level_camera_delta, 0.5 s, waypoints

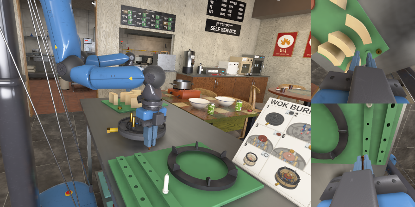R 0 295 563, 0 100 -1, -77 0 -64, 9. L -175 264 1278, 0 100 0, -23 0 -97, 23. Base. Camera 1226, 2 27 96, 100 -7 0

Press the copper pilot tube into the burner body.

R438471673501507501491 L500500500 B500500500
